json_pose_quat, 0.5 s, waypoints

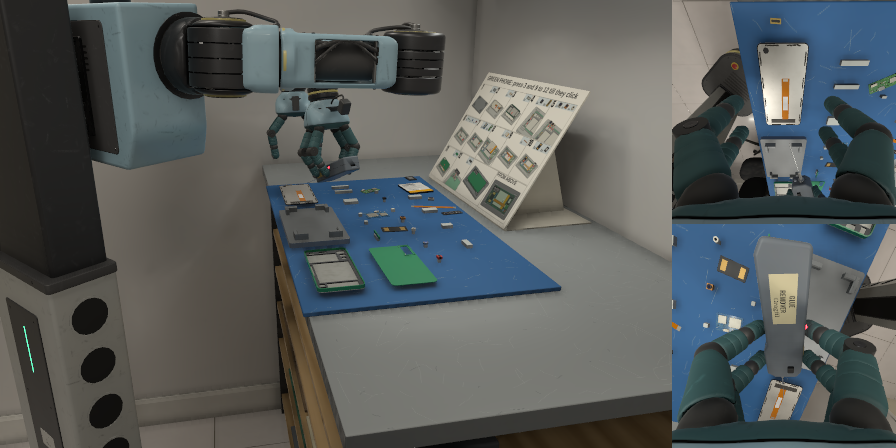R 387 -161 120, -10 -22 -97, -93 36 1, 32, tips 19 -24 131, 19 24 131, -19 26 131, -19 -25 130. L 488 30 113, -9 -10 -99, 76 -65 0, 79, tips 19 48 131, 19 -48 131, -19 -48 131, -19 48 131. Base. Camera -466 -881 401, 72 60 -33, 64 -77 -1
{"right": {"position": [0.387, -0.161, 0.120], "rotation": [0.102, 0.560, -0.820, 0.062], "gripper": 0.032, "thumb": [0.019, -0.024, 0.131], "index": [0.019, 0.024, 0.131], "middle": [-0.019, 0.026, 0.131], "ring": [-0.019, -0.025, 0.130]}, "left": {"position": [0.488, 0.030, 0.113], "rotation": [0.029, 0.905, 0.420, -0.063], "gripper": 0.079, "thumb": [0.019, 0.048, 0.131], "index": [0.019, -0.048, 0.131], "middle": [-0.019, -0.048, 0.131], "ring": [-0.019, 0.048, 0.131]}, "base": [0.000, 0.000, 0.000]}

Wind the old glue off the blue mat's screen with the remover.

{"right": {"gripper": 0.017, "thumb": [0.019, -0.006, 0.125], "index": [0.019, -0.009, 0.115], "middle": [-0.019, -0.005, 0.118], "ring": [-0.019, 0.007, 0.115]}, "left": {"position": [0.488, 0.031, 0.113], "thumb": [0.019, 0.048, 0.130], "ring": [-0.019, 0.049, 0.131]}}
